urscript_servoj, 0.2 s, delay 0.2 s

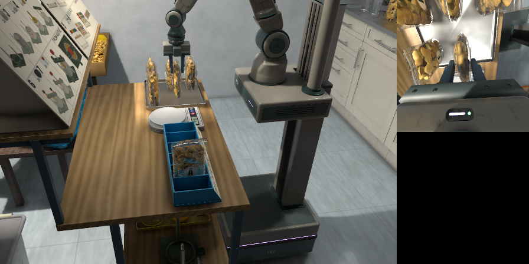R joints 2 19 -15 127 8 35 72, 437 -97 153, 0 0 -100, -100 6 0, 35. Torso joints 595. Base. Camera 601 1286 747, -16 -82 -55, -98 18 1
servoj([0.0272, 0.3372, -0.2540, 2.2087, 0.1415, 0.6067, 1.2507])
rq_move(174)
set_torso([0.595])
set_base([0.000, 0.000, 0.0000])

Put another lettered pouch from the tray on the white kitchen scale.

servoj([-0.1296, 0.3129, -0.2125, 2.1506, 0.0972, 0.6877, 1.3807])
rq_move(182)
